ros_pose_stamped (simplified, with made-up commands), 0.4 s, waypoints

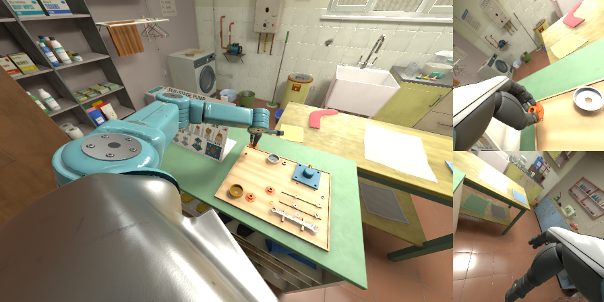R 371 -450 1142, 0 0 -100, 97 -24 0, 96, tips 15 -12 123, 21 106 124, 4 106 125. L 524 419 976, 1 0 -100, -64 -77 -1, 12, tips 15 -34 124, 24 -62 125, 5 -61 125. Base. Head 53 45. Camera 89 65 1459, 43 57 -70, 80 -60 0
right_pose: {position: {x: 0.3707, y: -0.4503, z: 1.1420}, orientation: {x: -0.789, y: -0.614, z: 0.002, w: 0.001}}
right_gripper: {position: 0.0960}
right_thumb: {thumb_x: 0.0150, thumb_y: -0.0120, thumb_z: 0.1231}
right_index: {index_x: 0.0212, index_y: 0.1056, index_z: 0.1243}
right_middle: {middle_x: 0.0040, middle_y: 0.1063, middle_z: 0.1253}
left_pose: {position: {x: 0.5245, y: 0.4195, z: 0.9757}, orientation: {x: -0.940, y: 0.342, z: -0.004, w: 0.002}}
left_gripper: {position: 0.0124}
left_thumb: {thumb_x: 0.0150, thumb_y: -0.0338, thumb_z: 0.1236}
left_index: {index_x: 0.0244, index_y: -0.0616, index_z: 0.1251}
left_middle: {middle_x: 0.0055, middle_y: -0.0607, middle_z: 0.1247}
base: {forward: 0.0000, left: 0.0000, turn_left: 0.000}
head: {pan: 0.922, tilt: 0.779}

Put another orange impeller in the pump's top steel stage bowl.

right_pose: {position: {x: 0.3705, y: -0.4501, z: 1.1423}, orientation: {x: -0.789, y: -0.615, z: 0.002, w: 0.000}}
left_pose: {position: {x: 0.3987, y: 0.4884, z: 1.0362}, orientation: {x: -0.985, y: 0.173, z: 0.002, w: 0.000}}
left_gripper: {position: 0.0000}
left_thumb: {thumb_x: 0.0162, thumb_y: -0.0460, thumb_z: 0.1197}
left_index: {index_x: 0.0228, index_y: -0.0548, index_z: 0.1228}
left_middle: {middle_x: 0.0059, middle_y: -0.0562, middle_z: 0.1228}
base: {forward: -0.0001, left: 0.0001, turn_left: 0.000}
